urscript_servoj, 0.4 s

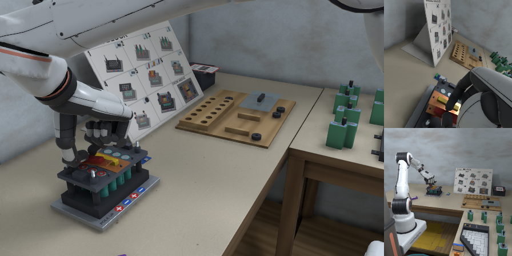R joints -23 30 81 -67 97 94, 676 111 108, 12 0 -99, 5 -100 1, 0, tips 25 52 155, 26 79 157, 9 64 89, -14 61 80, -31 59 72. Torso joints 395. Base. Camera 173 497 469, 51 -74 -44, -83 -56 0
servoj([-0.4100, 0.5162, 1.4163, -1.1672, 1.6889, 1.6392])
rq_move(255)
set_thumb([0.025, 0.052, 0.155])
set_index([0.026, 0.079, 0.157])
set_middle([0.009, 0.064, 0.089])
set_ring([-0.014, 0.061, 0.080])
set_little([-0.031, 0.059, 0.072])
set_torso([0.395])
set_base([0.000, 0.000, 0.0000])

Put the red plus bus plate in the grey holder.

servoj([-0.4074, 0.5185, 1.4342, -1.1507, 1.6570, 1.6627])
set_thumb([0.025, 0.058, 0.153])
set_index([0.027, 0.074, 0.154])
set_little([-0.030, 0.059, 0.073])
set_base([0.000, 0.000, 0.0003])
